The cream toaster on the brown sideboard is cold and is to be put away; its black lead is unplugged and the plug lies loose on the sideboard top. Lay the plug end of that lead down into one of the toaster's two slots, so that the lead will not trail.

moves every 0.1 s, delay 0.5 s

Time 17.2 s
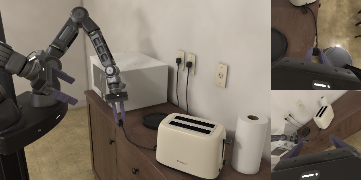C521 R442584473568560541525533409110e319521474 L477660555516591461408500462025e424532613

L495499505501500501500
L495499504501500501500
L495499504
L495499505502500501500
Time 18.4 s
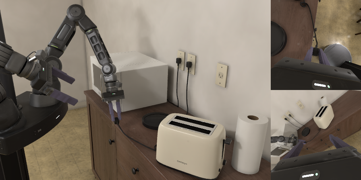C521 R442584473568560541525533409110e319521474 L472659561514593465408500462025e419529612

L497498503
L496497504
L495497505
L495497505501501501500
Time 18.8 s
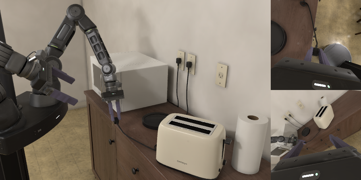C521 R442584473568560541525533409110e319521474 L471659561514593465408499461025e419529612

L495497505
L495497505
L494497505501501501500
L495497505
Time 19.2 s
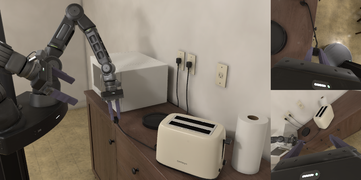C521 R442584473568560541525533409110e319521474 L471658562514593466408500462025e418528612

L495497506
L495497506501501501500
L495497505
L495497505501501500500
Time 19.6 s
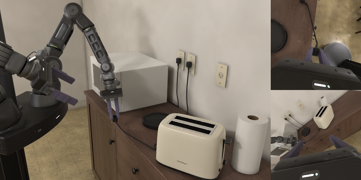C521 R442584473568560541525533409110e319521474 L469658564514593466407500463025e416527612

L495496505501501500500
L495496505
L495497504501501501500
L495497504
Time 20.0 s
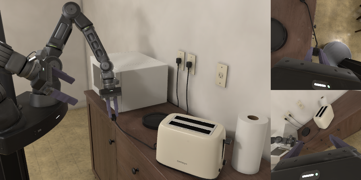C521 R442584473568560541525533409110e319521474 L468657566513593467407500464025e414526612

L496497505
L496497506
L495497505501501501500
L496497504
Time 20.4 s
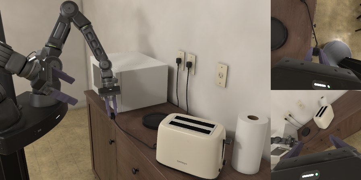C521 R442584473568560541525533409110e319521474 L466656568513594467407500464025e411524611

L497498502
hold
hold
L499498501
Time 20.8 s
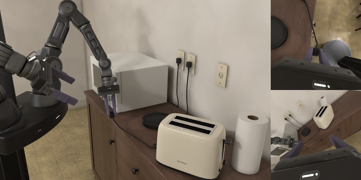C521 R442584473568560541525533409110e319521474 L465655569512594468406500465025e409523610

L501491499500499500500
L503482496500498500500
L504472493499497499500
L507464490498496499500
L509461487497496499500
